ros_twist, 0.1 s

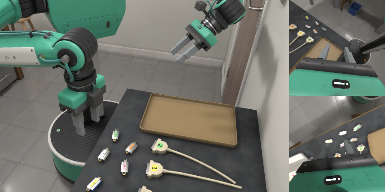R 677 -218 156, 0 0 -100, -51 86 0, 47. L 568 131 211, -21 -72 -66, -96 27 0, 50. Camera 1162 -344 609, -69 41 -60, 50 86 2

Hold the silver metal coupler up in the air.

right_twist: {linear: {x: 0.061, y: 0.052, z: -0.118}, angular: {x: -0.05, y: -0.02, z: 0.59}}
right_gripper: {position: 0.047}
left_twist: {linear: {x: -0.043, y: -0.018, z: -0.093}, angular: {x: -0.80, y: 0.09, z: 1.23}}
left_gripper: {position: 0.050}
